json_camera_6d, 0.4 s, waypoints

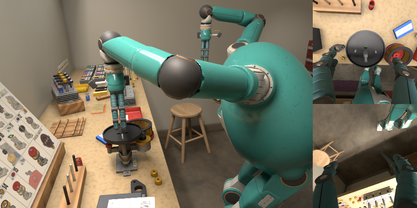R 275 -265 1405, 7 93 37, -26 38 -89, 126, tips 0 -75 146, 12 74 147, -12 74 147. L -119 37 830, 6 93 37, -13 -36 92, 126, tips 0 76 145, 12 -74 147, -12 -74 146. Base. Camera 1374, -6 -93 -37
{"right": {"position": [0.275, -0.265, 1.405], "rotation": [0.962, 0.041, -0.269, -0.264, 0.377, -0.888], "gripper": 0.126, "thumb": [0.000, -0.075, 0.146], "index": [0.012, 0.074, 0.147], "middle": [-0.012, 0.074, 0.147]}, "left": {"position": [-0.119, 0.037, 0.830], "rotation": [-0.990, 0.105, -0.098, -0.130, -0.363, 0.923], "gripper": 0.126, "thumb": [0.000, 0.076, 0.145], "index": [0.012, -0.074, 0.147], "middle": [-0.012, -0.074, 0.146]}, "base": [0.000, 0.000, 0.000]}

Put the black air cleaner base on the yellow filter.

{"right": {"position": [0.275, -0.265, 1.405], "rotation": [0.962, 0.040, -0.269, -0.264, 0.376, -0.888], "gripper": 0.126, "thumb": [0.000, -0.075, 0.146], "index": [0.012, 0.074, 0.147], "middle": [-0.012, 0.074, 0.147]}, "left": {"position": [-0.117, 0.058, 0.839], "rotation": [-0.989, 0.104, -0.102, -0.134, -0.365, 0.921], "gripper": 0.126, "thumb": [0.000, 0.076, 0.145], "index": [0.012, -0.074, 0.147], "middle": [-0.012, -0.074, 0.146]}, "base": [0.000, 0.000, 0.000]}
